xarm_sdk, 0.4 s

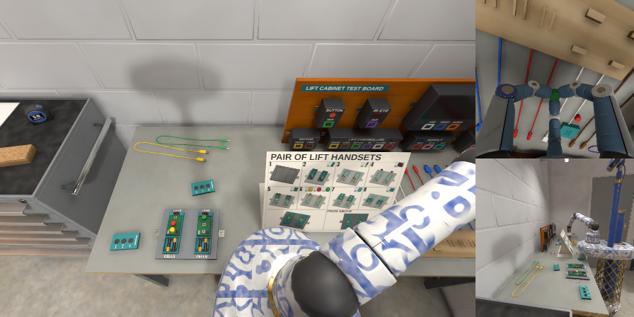R 313 -526 36, 1 1 -100, 19 98 1, 12, tips 0 -14 132, 12 7 132, -12 7 132. Base. Camera 13 151 795, 58 0 -82, 0 -100 0
arm.set_servo_cartesian([313.3, -525.7, 35.9, 179.5, 0.2, 168.8])
arm.set_gripper_position(71)
arm.move_thumb(0.0, -13.9, 132.0)
arm.move_index(11.9, 6.9, 132.2)
arm.move_middle(-12.4, 6.8, 131.9)
base.move(0.0, 0.0, 0.0)

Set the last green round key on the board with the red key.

arm.set_servo_cartesian([313.0, -526.7, 135.2, 179.5, 0.3, 168.8])
arm.set_gripper_position(0)
arm.move_thumb(0.0, -11.3, 130.4)
arm.move_index(7.6, 4.7, 128.8)
arm.move_middle(-7.8, 4.4, 128.8)
base.move(-0.1, -0.1, 0.0)
